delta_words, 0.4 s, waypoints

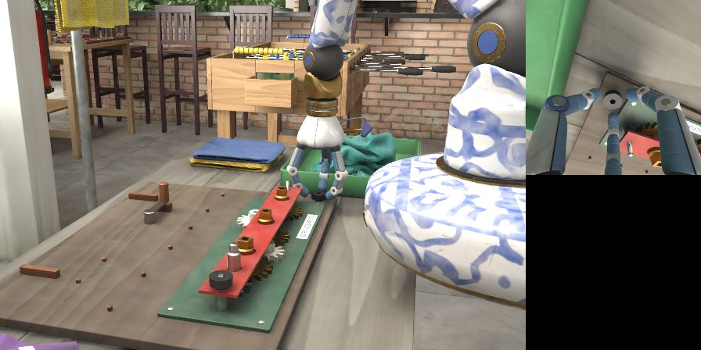R 111 354 1039, 0 100 0, -34 0 -94, 41, tips 0 -28 146, 25 14 146, -25 14 146. Base. Camera 397, 0 30 95, 100 0 0

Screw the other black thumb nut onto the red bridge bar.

R down 6 tipaway 1 close 1t500500500i500500500m500500500
